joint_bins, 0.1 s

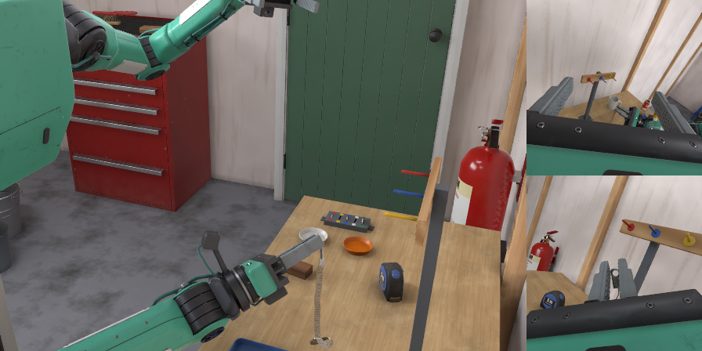R joints 32 17 -62 91 -113 -21 -68, 624 104 1071, 65 68 34, 47 -71 53, 12. L joints -30 65 61 122 -51 49 -26, 459 433 1386, 72 -69 -7, -68 -72 15, 110. Torso joints 767. Camera 820 -635 1563, -32 84 -44, 93 36 1

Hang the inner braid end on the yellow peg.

126 124 132 125 128 117 131 0 128 128 128 128 128 128 128 255 128
